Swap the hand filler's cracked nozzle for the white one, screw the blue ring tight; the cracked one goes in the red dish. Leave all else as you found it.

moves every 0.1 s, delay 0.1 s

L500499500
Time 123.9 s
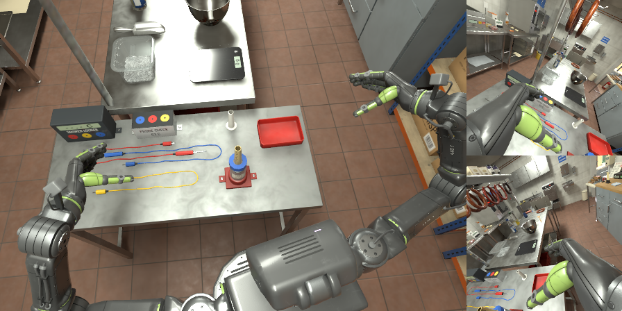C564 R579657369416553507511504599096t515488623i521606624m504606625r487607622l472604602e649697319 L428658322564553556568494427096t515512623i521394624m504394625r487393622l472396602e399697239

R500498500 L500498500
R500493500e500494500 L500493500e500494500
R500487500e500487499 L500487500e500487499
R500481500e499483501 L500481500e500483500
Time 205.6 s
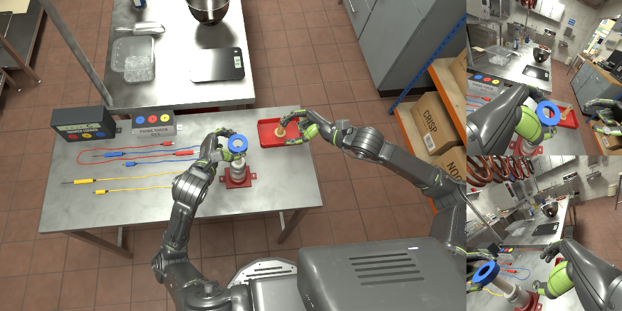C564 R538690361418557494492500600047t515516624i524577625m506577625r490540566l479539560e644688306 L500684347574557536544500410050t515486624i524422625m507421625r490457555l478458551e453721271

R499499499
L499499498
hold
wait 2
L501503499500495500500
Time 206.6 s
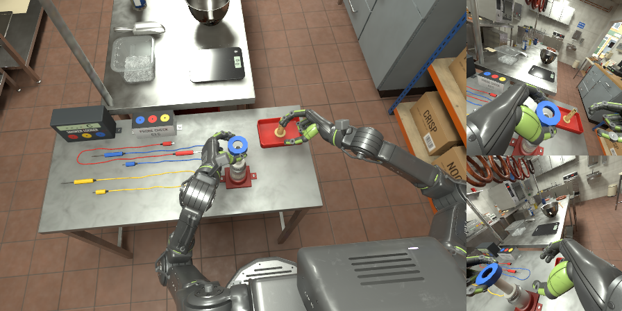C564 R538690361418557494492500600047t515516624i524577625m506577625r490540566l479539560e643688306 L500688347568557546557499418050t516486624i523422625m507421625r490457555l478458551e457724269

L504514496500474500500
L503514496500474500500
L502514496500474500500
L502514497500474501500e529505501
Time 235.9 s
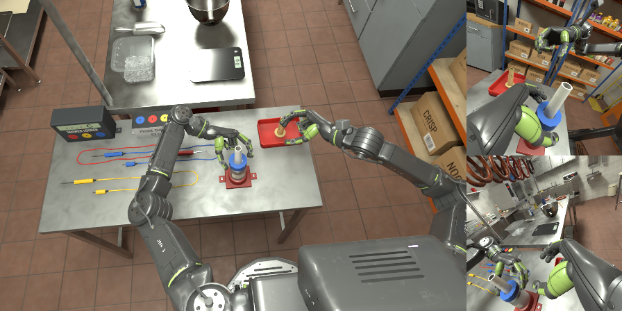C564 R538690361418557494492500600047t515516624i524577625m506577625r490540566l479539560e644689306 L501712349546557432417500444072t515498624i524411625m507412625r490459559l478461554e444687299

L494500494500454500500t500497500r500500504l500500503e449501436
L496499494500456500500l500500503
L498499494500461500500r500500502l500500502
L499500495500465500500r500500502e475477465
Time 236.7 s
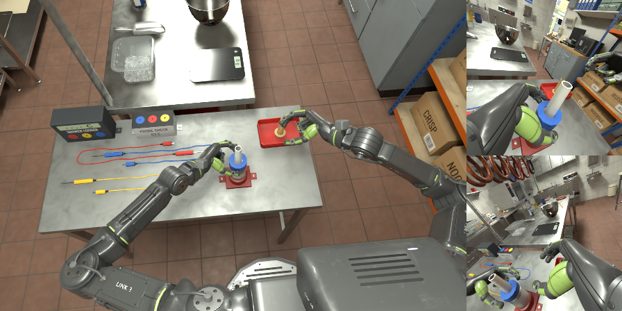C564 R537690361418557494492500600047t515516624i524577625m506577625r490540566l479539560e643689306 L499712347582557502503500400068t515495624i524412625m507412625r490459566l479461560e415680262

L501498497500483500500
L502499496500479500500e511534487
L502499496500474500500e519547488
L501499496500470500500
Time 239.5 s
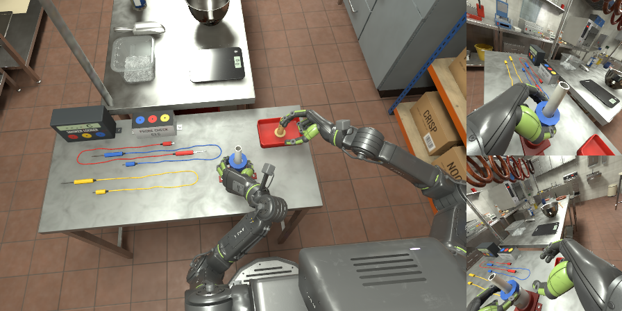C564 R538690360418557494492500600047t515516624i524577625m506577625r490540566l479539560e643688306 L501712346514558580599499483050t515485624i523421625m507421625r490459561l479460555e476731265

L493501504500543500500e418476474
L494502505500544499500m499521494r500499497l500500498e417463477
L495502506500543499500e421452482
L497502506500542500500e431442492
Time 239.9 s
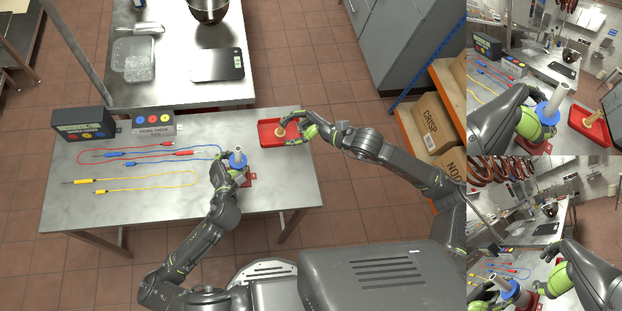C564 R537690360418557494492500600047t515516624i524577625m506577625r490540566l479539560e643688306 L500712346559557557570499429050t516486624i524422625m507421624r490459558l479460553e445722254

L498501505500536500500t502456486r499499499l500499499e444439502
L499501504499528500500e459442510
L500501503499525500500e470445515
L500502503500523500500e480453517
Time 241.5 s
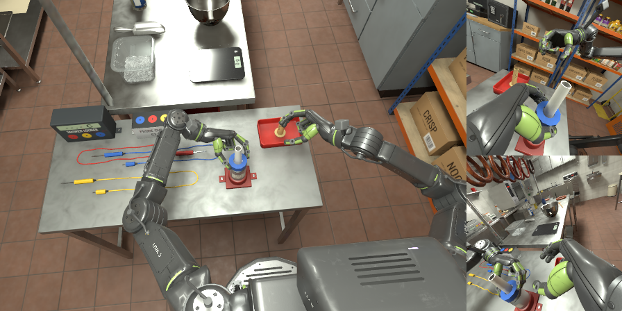C564 R538690361418557494492500600047t515516624i524577625m506577625r490540566l479539560e643688306 L501712349543556429414501449050t516486625i524422625m507421625r490458557l478459552e441688296

L503498500500522501500
L501498499501511501500
hold
L500499499500501500500
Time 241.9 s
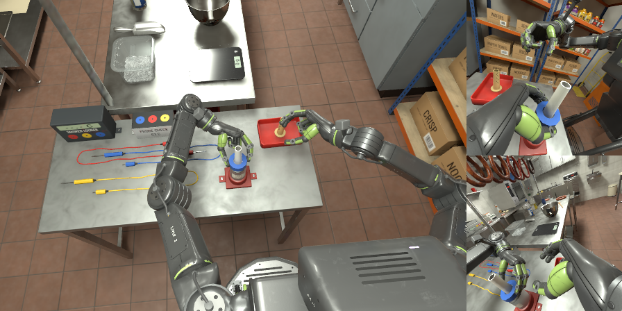C564 R538690361418557494492500600047t515516624i524577625m506577625r490540566l479539560e644688306 L501712349523557421404501472050t516486625i524422625m507421625r490457556l478458551e456683308

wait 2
Lt500470493i499514498m499513497
Lt500493500i500503500m500503500
Lt500502500i500499500m500499500
Lt500503500i500497500m500497500
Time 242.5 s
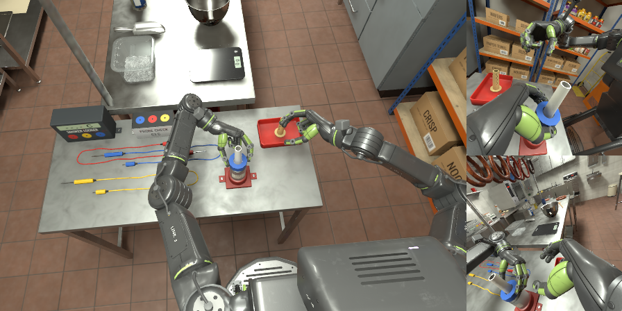C564 R538690360418557494492500600047t515516624i524577625m506577625r490540566l479539560e644688306 L501712349523557421404501473052t516487625i524421625m507421625r490457556l478458551e457683309

L499499498500499500500t500507499i500493500m500494500r500500501l500500501
L499499498500497500500t499511499i500488500m500488500r500502504l500502503
L498499498500491500500t499507499i500493500m500493500r500501504l501503504
L498499497500484500500t499502500i500498500m500498500r500502507l501501503e470508480
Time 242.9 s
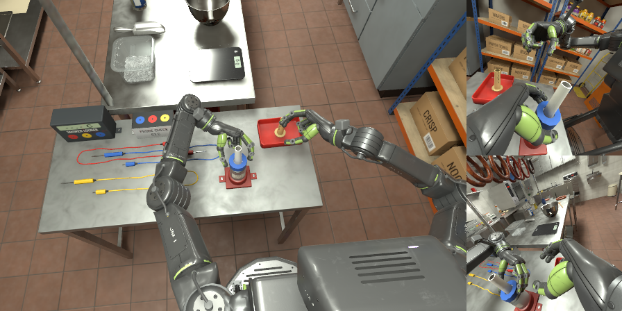C564 R538690361418557494492500600047t515516624i524577625m506577625r490540566l479539560e644688306 L501712349525557422405501470070t515496624i524411625m507412626r490458558l478459553e456683308

L496500496500473500500t500497500l501502503
L494501495500463500500r500500504l501502503
L493500494500456500500i500501500r500500502
L495499494500453501500r500500502l500500502e448502434
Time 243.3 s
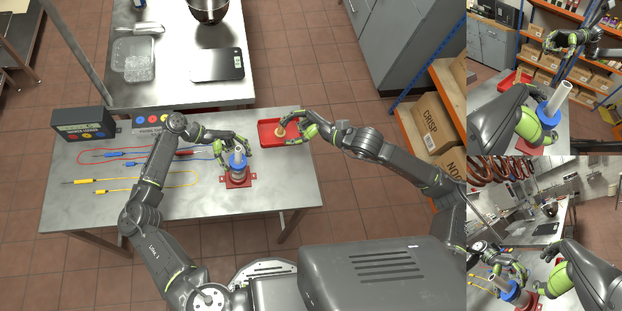C564 R538690361418557494492500600047t515516624i524577625m506577625r490540566l479539560e644688306 L500712348556557440427500432068t515495624i524412625m507412626r490459564l479462557e438689293

L497499494501457500500e458491442
L498499494501461500500
L499500495500466500500r500500501l500499501
L500498496500473500500e483477479
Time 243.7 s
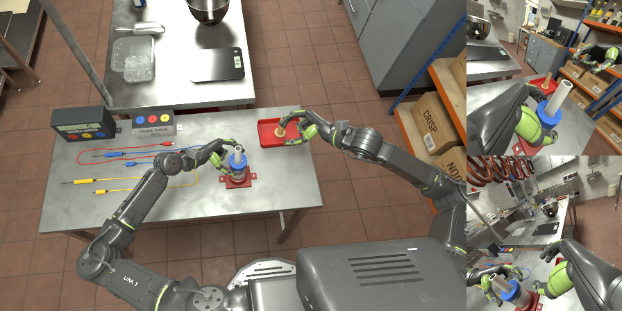C564 R537690360418557494492500600047t515516624i524577625m506577625r490540566l479539560e644688306 L500712348580558482479499402067t515494624i524412625m507412626r490460565l478462558e419686269

L500498497500480499500
L501498497500483499500
L502499497500484500500e500508490
L501499497500484500500
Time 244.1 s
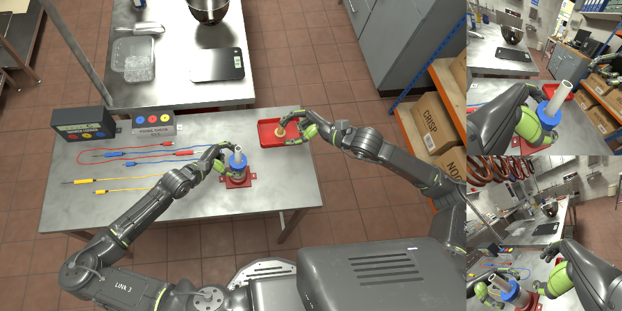C564 R537690361418557494492500600047t515516624i524577625m506577625r490540566l479539560e643689306 L500712347582557506508499400067t515494624i524412625m507412626r490460566l478461559e414679261

L502499497500481500500e509533487
L502499496500476500500
L501499496501471500500e524550491
L501498497501467501500e534554499
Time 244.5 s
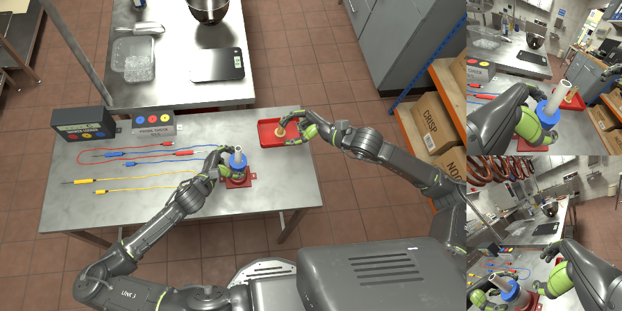C564 R537690360418557494492500600047t515516624i524577625m506577625r490540566l479539560e644688306 L500712347576557530538499407067t515494624i524412625m507412626r490460566l478461559e418691256

L502498496500463501500
L504498496501459500500e563558521
L506499496501456500500e577554530
L508499496500454500500e585542536
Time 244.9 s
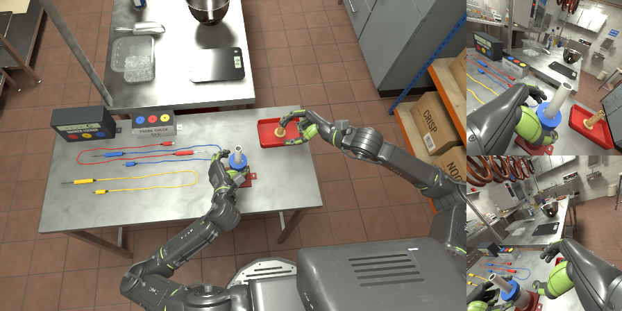C564 R537690360418557494492500600047t515516624i524577625m506577625r490540566l479539560e643688306 L499712347549557566581499441067t515494624i524412625m507412626r490460566l478461559e436714259

L509498496499456501500e588529532
L509498497499465501500e579520518
L507499497499476501500e560512506
L503499498500488501500e532506502
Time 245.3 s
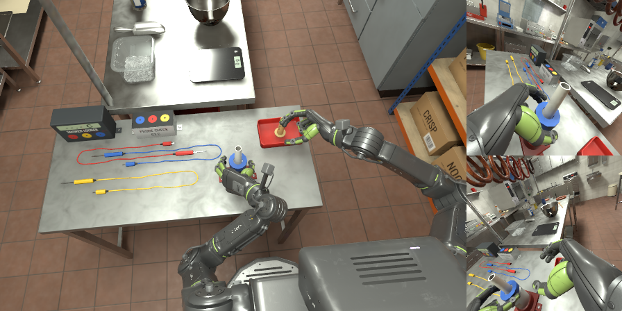C564 R538690361418557494492500600047t515516624i524577625m506577625r490540566l479539560e643688306 L500712346505558582600499494067t515494624i524412625m507412626r490460566l478461559e470728270

L501499499500496500500
hold
hold
Lt500491501i500507500m500507500e502500497
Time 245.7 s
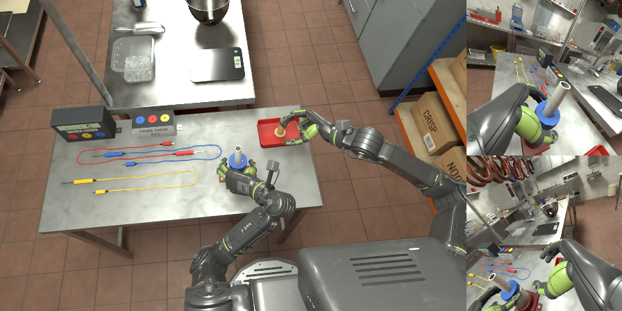C564 R538690360418557494492500600047t515516624i524577625m506577625r490540566l479539560e643689306 L501712346499558582600499501067t515494624i524412625m507412626r490460566l478461559e479730270

L500499499500501500500t500486501i500512500m500512500e504502494
Li500512500m500512500e506503493
L499499499500501500500t500500499i500508500m500509500
Lt500486498i499506499m499507498r500500499l501500499e503502497
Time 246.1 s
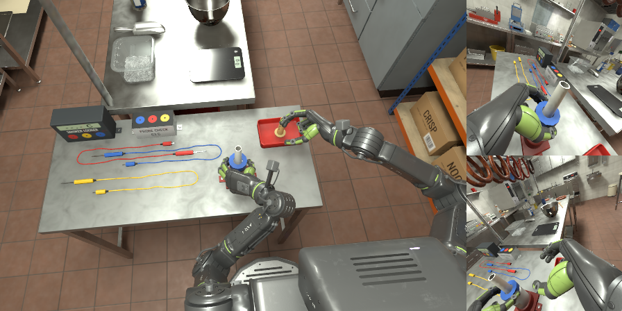C564 R538690361418557494492500600047t515516624i524577625m506577625r490540566l479539560e643688306 L501712346500558581600499500053t515488625i524420626m507420626r490460566l478461559e480731268

Lt502469493i498513498m499514496r500500497l501500497
L501499499500501500500t504455487i498518496m499518493
L500499499500502500500t503457487i498519496r500500497
L498499499501508500500t504456486i498523495m500523493r500500497l501499498
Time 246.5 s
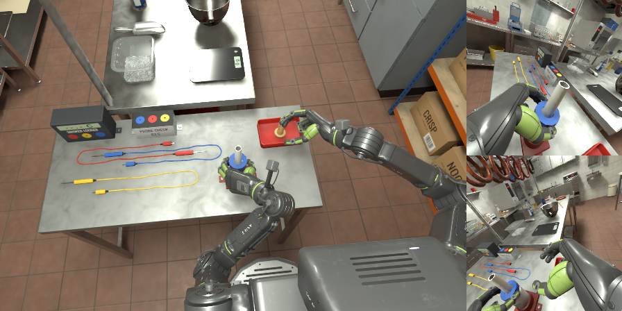C564 R538690361418557494492500600047t515516624i524577625m506577625r490540566l479539560e643688306 L501712346501558581600499499050t515486624i524421625m506420625r490460564l479461556e481731268

L496500499501516500500t503457486l501499498
L494500501500527500500r500500497l500499498
L493501503500537500500e434489476
L493501504500543500500i498522495r500500497l500500498e420477475
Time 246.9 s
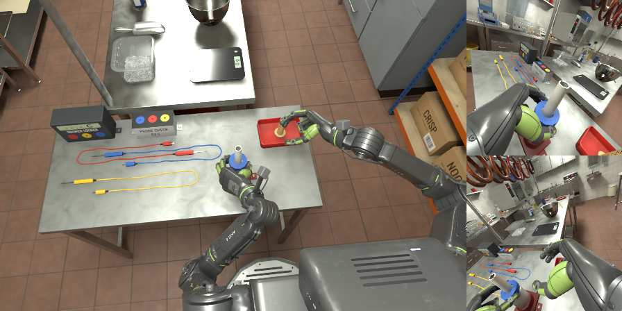C564 R538690360418557494492500600047t515516624i524577625m506577625r490540566l479539560e643688306 L501712347525558578595499470050t515486624i524422625m507421625r490460560l479460554e471731262

L493502505500544500500e416463477
L495502505500543499500r500499497l500499498e421451483
L497502505499542500500e431441492
L498501505500536500500e444438502
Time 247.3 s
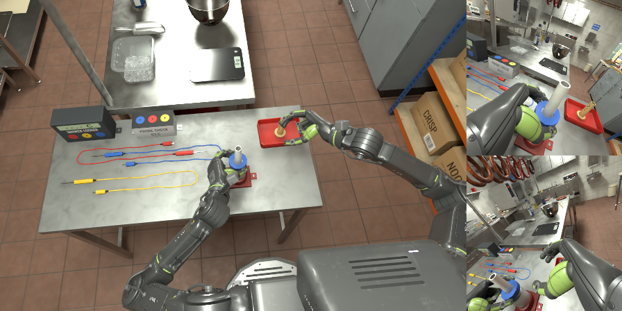C564 R537690360418557494492500600047t515516624i524577625m506577625r490540566l479539560e643688306 L500712347567557548558499419050t516486624i524422625m507421625r490459557l479459552e437717253

L499501504500528499500e458441510
L499501503500525500500m499522494r499499499l500499499e470446515
L499501503499523500500e480453517
L499501503499520500500
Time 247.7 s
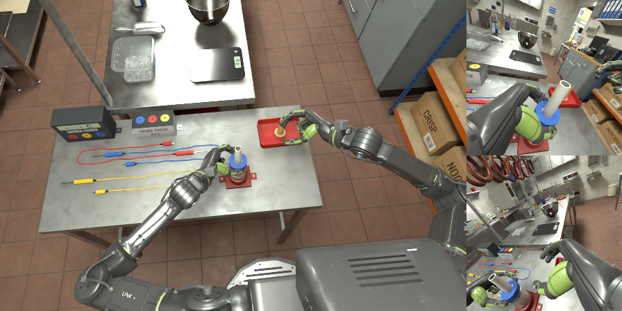C564 R537690361418557494492500600047t515516624i524577625m506577625r490540566l479539560e643689306 L500712347581557515519499402050t516486625i525422625m507421625r490458556l478458551e418692256

L499502503500518500500e497480516
L499502503500518500500
L500501503500518501500
L500501504500522501500
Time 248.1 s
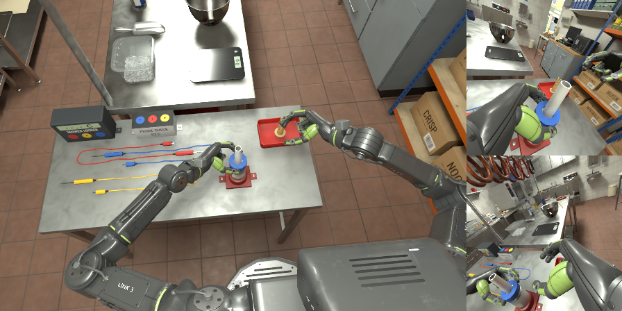C564 R538690360418557494492500600047t515516624i524577625m506577625r490540566l479539560e643688306 L500712347582556493493499400050t516486625i525422625m507421625r490458556l478458551e416682263

L501502505500532500500
L502501506500540500500
L504501506500544500500
L505500505500544500500
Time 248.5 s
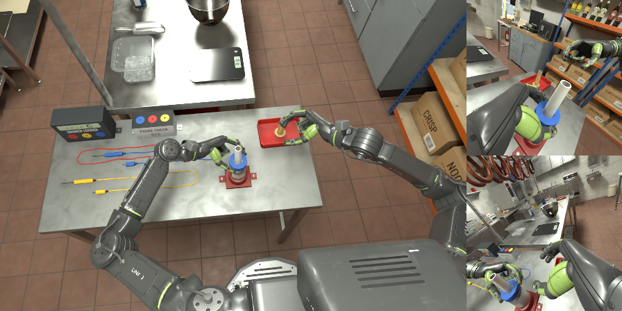C564 R537690360418557494492500600047t515516624i524577625m506577625r490540566l479539560e643688306 L500712348570557456447500415050t516486625i525422625m507421625r490458556l478458551e424689276

L505500504500542500500
L505499503500540500500
L504498501500532500500
L503498500500523501500
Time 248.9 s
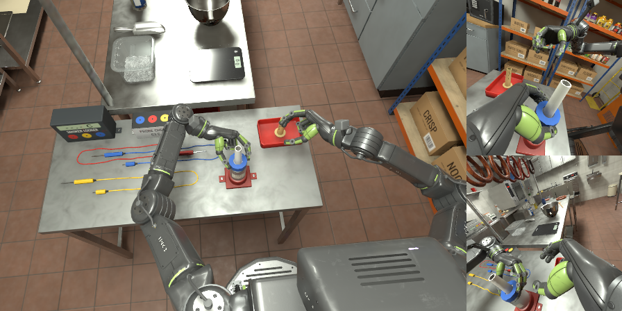C564 R538690361418557494492500600047t515516624i524577625m506577625r490540566l479539560e643688306 L501712348535557425409501459050t517487625i525422625m507421625r490458556l478458551e446687301

L502498500500512501500
hold
hold
hold
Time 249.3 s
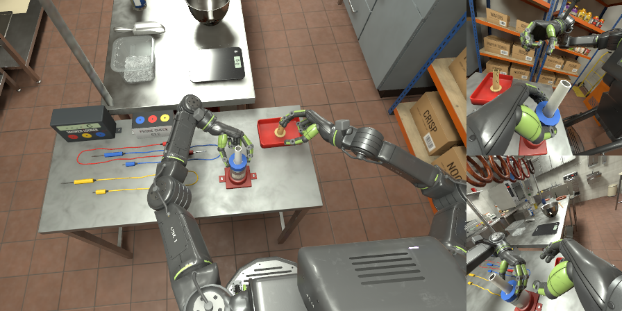C564 R538690360418557494492500600047t515516624i524577625m506577625r490540566l479539560e644688306 L501712348523557421404501472050t516486625i524422625m507421625r490458556l478458551e456683308

Lt501468492i498515497m499515496r500499500
Lt500490499i499504499m500505499
Lt500501500i500499500m500499500r500501500
Lt500503500i500497500m500497500r500501500
Lt500505499i500495500m500495500
L499499499500498500500t499510499i500488500m500488500r500501502l500501501
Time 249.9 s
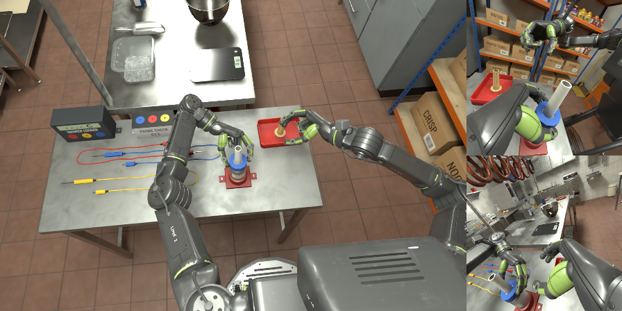C564 R538690361418557494492500600047t515516624i524577625m506577625r490540566l479539560e644688306 L501712349523557421404501473056t516490625i524420625m507419625r490459556l478458551e457683308

L498499498500490500500t499508499i500492500m500493500r500501506l500502503e481504489
L497500497500481501500t499503500i499497500m500497500r500501505l500502505
L495501495500471501500t499498501l501501503
L494500495500462500500r500500502l501501505
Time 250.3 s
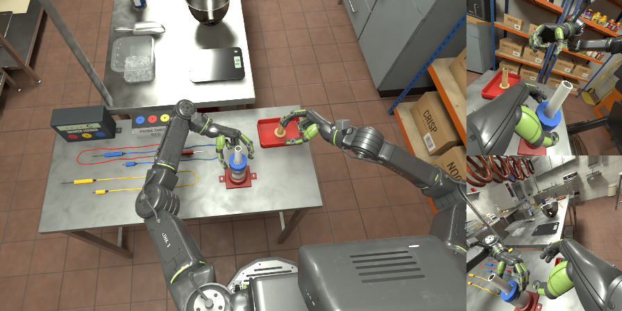C564 R538690361418557494492500600047t515516624i524577625m506577625r490540566l479539560e644688306 L501712349537557427411500455071t515497624i524411625m507411625r490460561l478460554e449685303

L494499495500457500500t500497500r500500502e445510439
L495499494500453500500m499500500r500500502l501501504e449500435
L497499493500457500500r500500502l500500502e460495441
L498499494501466499500r500500502e475495457
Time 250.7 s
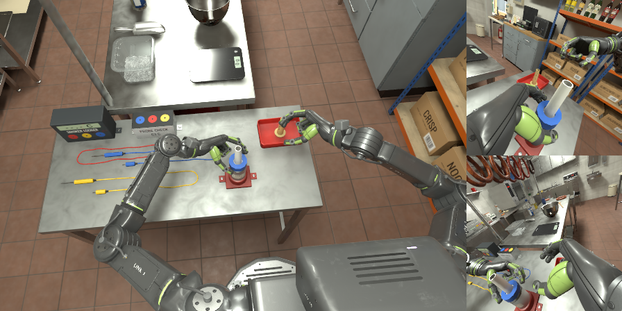C564 R537690360418557494492500600047t515516624i524577625m506577625r490540566l479539560e644688306 L500712348573557463455499411067t515494624i523412625m506412626r490460564l479461559e426689279

L499499496501474500500r500500502e484493470
L500499497500476500500e487487479
L500500497500477500500
L500499496500480500500
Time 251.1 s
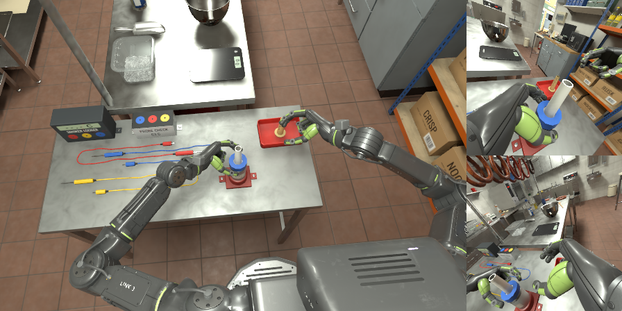C564 R537690361418557494492500600047t515516624i524577625m506577625r490540566l479539560e644688306 L500713348582557494493499400067t515494624i523412625m506412626r490460566l478461560e417685264

L501498495500482500500e498505488
L502499496500482499500e505520488
L502499497500481499500e510530488
L501499498500479500500
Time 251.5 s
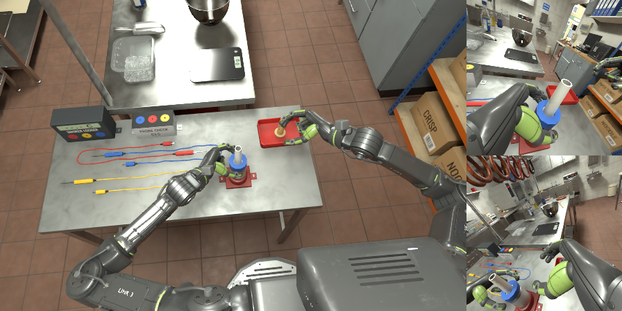C564 R537690360418557494492500600047t515516624i524577625m506577625r490540566l479539560e643689306 L500712347581557516520499402067t515494624i523412625m506412626r490460566l478461560e416686258

L502499497500473501500e524546491
L502498496500466501500
L503498495501461501500
L504499495501457501500e568561518
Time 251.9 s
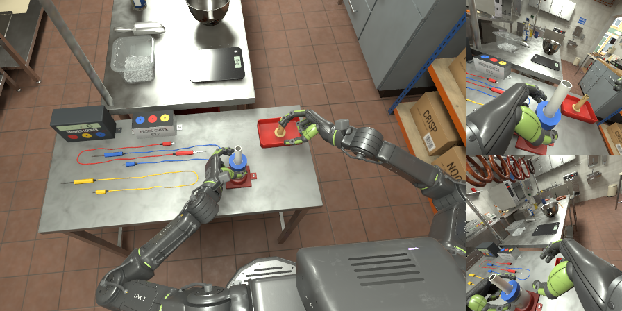C564 R537690360418557494492500600047t515516624i524577625m506577625r490540566l479539560e644688306 L500712347567558548559499419067t515494624i523412625m506412626r490460566l478461560e426704254

L506499496500454500500e582553529
L508498496500453500500
L509498497500462501500e581526523
L508498497500474501500e559513514
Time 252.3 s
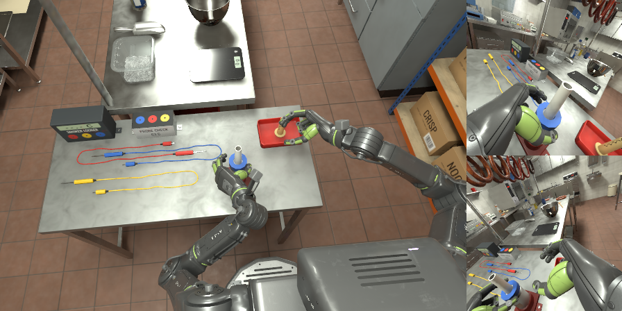C564 R538690361418557494492500600047t515516624i524577625m506577625r490540566l479539560e643688306 L500712346524557579596499472067t515494624i523412625m506412626r490460566l478461560e458727263

L504499498499486501500
hold
L499499499500500500500
hold
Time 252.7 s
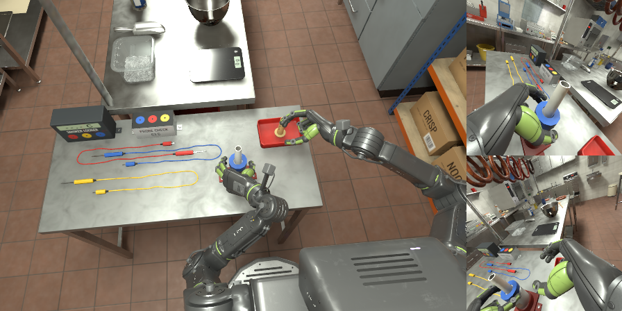C564 R538690361418557494492500600047t515516624i524577625m506577625r490540566l479539560e643688306 L500712346509558581599499490067t515494624i523412625m506412626r490460566l478461560e474730267

Lt500492500i500507500m500507500
Lt500487500i500512500m500512500
L500499500500501500500t500487500i500512500m500512500
Lt500498500i500508500m500512499
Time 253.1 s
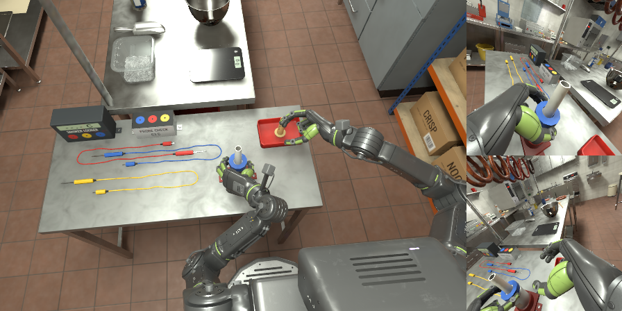C564 R538690361418557494492500600047t515516624i524577625m506577625r490540566l479539560e643688306 L501712346509558581599499489053t515487624i524419625m506419626r490460566l478461560e473730267

Lt500491500i500504500m500504499
L500499499500501500500t502474495i499511498m500510496r500499498l501500498
Lt504458488i498518496m500516494r500500497
L500499499500501500500t504457487i498520496m500519494l501500497
